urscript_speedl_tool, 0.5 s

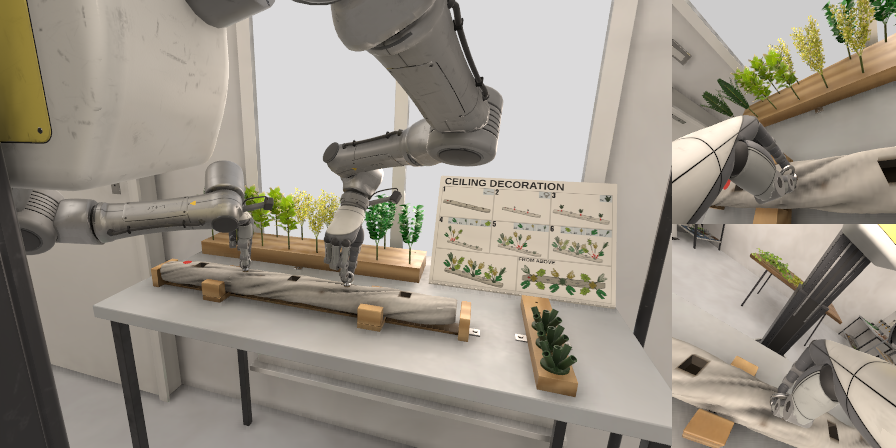R 24 345 807, 0 100 0, -47 0 -88, 2, tips 16 37 134, 17 63 136, 7 47 80, -11 43 71. L -219 344 895, 0 100 0, 10 0 -100, 1, tips 16 -38 134, 17 -63 135, 7 -47 80, -11 -44 71. Base. Camera 397, 0 27 96, 100 0 0

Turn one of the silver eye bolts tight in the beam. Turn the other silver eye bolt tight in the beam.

speedl(in_tool([-0.001, -0.001, 0.000, 0.01, 0.01, 2.02]), a=5) # right
rq_move(250) # right
set_thumb([0.000, 0.000, 0.000]) # right
set_index([0.000, 0.000, 0.000]) # right
set_middle([0.000, 0.000, 0.000]) # right
set_ring([0.000, 0.000, 0.000]) # right
speedl(in_tool([0.001, 0.003, 0.000, -0.01, 0.00, 2.03]), a=5) # left
rq_move(251) # left
set_thumb([0.000, 0.000, 0.000]) # left
set_index([0.000, 0.000, 0.000]) # left
set_middle([0.000, 0.000, 0.000]) # left
set_ring([0.000, 0.000, 0.000]) # left
set_base([0.000, 0.000, 0.000])
